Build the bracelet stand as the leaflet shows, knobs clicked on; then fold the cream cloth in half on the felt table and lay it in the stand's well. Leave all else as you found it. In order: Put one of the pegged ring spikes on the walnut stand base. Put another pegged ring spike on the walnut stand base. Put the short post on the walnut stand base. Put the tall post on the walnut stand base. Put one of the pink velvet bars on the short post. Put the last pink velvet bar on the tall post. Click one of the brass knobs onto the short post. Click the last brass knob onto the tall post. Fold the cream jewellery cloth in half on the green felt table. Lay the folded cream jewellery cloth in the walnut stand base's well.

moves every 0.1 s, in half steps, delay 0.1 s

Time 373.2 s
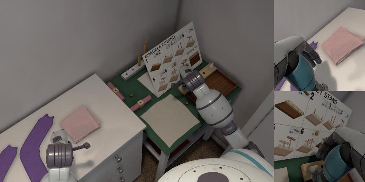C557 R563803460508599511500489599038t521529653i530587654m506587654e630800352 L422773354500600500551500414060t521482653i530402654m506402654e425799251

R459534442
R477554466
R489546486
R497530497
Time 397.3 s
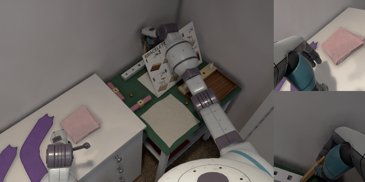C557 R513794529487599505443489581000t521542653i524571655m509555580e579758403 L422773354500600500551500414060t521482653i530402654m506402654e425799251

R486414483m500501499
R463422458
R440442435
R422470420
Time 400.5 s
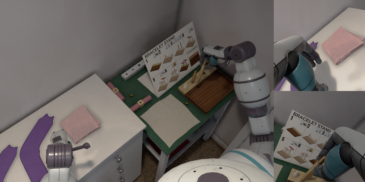C557 R592768470487599504444489582001t521542653i524571655m509556579e647782364 L422773354500600500551500414060t521482653i530402654m506402654e425799251

R555542596
R546546599
R540548599
R533548589
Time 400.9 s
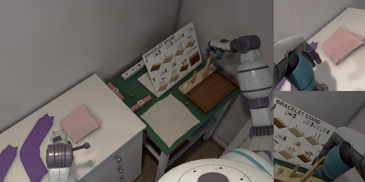C557 R603777490487599504444489582001t521542653i524571655m509556579e644777372 L422773354500600500551500414060t521482653i530402654m506402654e425799251

R526546573
R515542545
R504538521
R499524504
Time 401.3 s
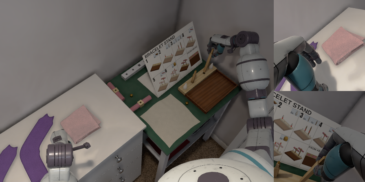C557 R607786503487599504445489583001t521542653i524571655m509556579e641774376 L422773355500600500551500414060t521482653i530402654m506402654e425799251

hold
hold
hold
R500502500
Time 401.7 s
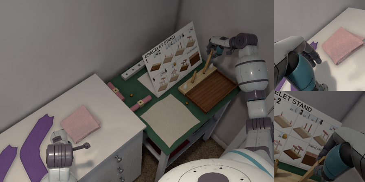C557 R607788503487599505445489583001t521542653i524571655m509556579e641775376 L422773354500600500551500414060t521482653i530402654m506402654e425799251

hold
hold
hold
R501502499
R503506497
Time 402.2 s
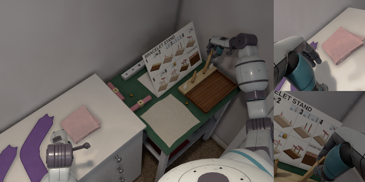C557 R607788503487599505445489583001t521542653i524571655m509556579e641775376 L422773354500600500551500414060t521482653i530402654m506402654e425799251

R503510497
R500510500
R500512500
R500512500
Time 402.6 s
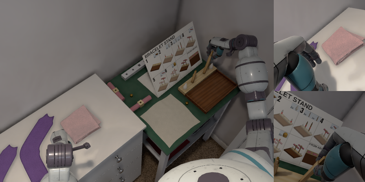C557 R608790503487599505445489583001t521542653i524571655m509556579e641776375 L422773354500600500551500414060t521482653i530402654m506402654e425799251

R500512500
R500510500
R500512500
R500512500
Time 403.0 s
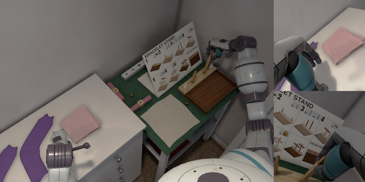C557 R608792503487599505445489583001t521542653i524571655m509556579e641777374 L422773354500600500551500414060t521482653i530402654m506402654e425799251

R500512500
R500512500
R500512500
R500510500
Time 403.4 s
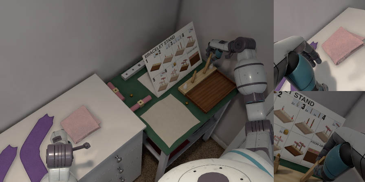C557 R608795503487599505445489583001t521542653i524571655m509556579e641777374 L422773354500600500551500414060t521482653i530402654m506402654e425799251

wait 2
Rt501506498i501494498
Rt500499500i500499500
Ri500501500
hold
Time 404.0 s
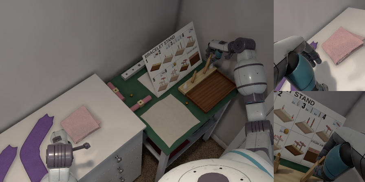C557 R608795502487599505445489583003t521541653i524572655m509556579e641778374 L422773354500600500551500414060t521482653i530402654m506402654e425799251

Rt500499500i500501500
Ri500501500
Rt500495500i499505500m500500501
Rt501492500i499510499m500501504
Rt500490500i498512499m500499508
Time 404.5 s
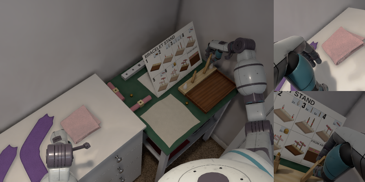C557 R608796503487599505445489583006t521539653i524574655m509556579e641778374 L422773354500600500551500414060t521482653i530402654m506402654e425799251

Rt500491500i499510500m500499505
Rt500496500m500499508
Rm500499506
Rm500499505
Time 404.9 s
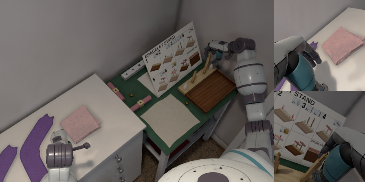C557 R608796503487599505445489583022t521529653i523587655m509555589e641778374 L422773354500600500551500414060t521482653i530402654m506402654e425799251

Rm500500503
R500488500e496502504
R500466500
R499440499
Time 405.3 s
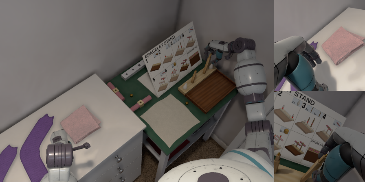C557 R608795503487599505445489583022t521529653i523587655m509554592e640778374 L422773354500600500551500414060t521482653i530402654m506402654e425799251

R500416497
R490410485
R474420466
R457448444
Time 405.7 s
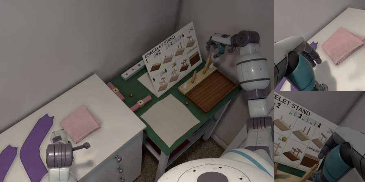C557 R606778501487599505445489583022t521529653i523587655m509554593e643773377 L422773354500600500551500414060t521482653i530402654m506402654e425799251

R447482428
R440510418
R440520418e493552448
R441522426
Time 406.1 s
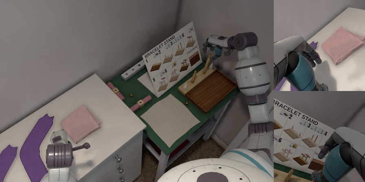C557 R598774488488599506445488583022t521529653i523587655m509554593e644779370 L422773354500600500551500414060t521482653i530402654m506402654e425799251

R450520437
R460518449
R471514461
R483508475
